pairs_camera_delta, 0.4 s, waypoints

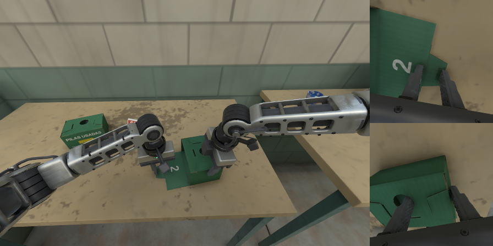R 78 131 485, -19 65 73, 17 76 -63, 61. L -87 170 532, 4 75 66, -97 17 -14, 29. Base. Camera 490, 0 -76 -65

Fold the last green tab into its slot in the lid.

R: position x=-2 y=-5 z=-5 rotation rx=-0.1 ry=-0.6 rz=+0.2 grip=-10 | L: position x=-14 y=-14 z=-16 rotation rx=+0.3 ry=+0.1 rz=-0.2 grip=-1 | base forward=+0 left=+0 turn_left=+0.0
